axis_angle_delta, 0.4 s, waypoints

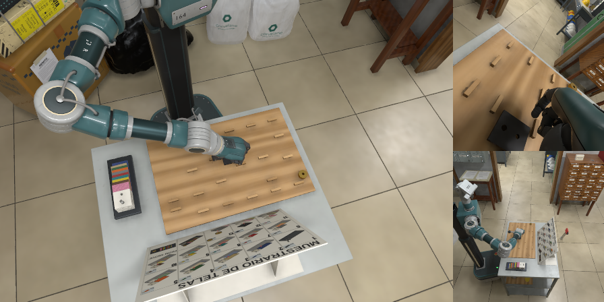R 471 -64 37, 2 -2 -100, 30 95 -1, 36, tips 15 12 111, 15 81 112, 6 44 74, -10 40 66, -22 39 59. Base. Camera 799 -317 946, -35 25 -90, 53 85 3

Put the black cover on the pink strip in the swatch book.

position: 0.1 -0.2 -2.4; rotation: 0.47 0.78 0.40 1.3; gripper: 3.5; thumb: 0.1 0.0 0.0; middle: 0.0 0.0 0.0; ring: 0.0 0.0 0.0; little: 0.0 0.0 0.0
base: 0.0 0.0 0.0
